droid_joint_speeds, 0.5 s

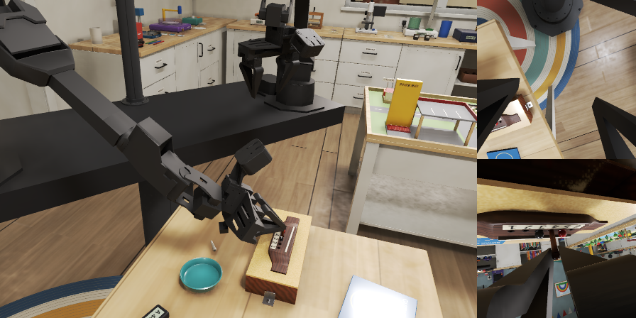R joints 34 48 78 89 29 -112, 542 -22 837, 31 80 -52, -94 33 -6, 6. L joints 52 25 64 3 94 53, 342 96 1009, -7 1 -100, -2 100 2, 66. Camera 890 -382 1228, -71 53 -47, 58 81 4

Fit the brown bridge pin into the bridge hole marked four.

[-0.01, 0.02, 0.00, 0.04, 0.01, -0.03, 0.98, 0.00, 0.00, 0.00, 0.00, 0.00, 0.00, 0.00]
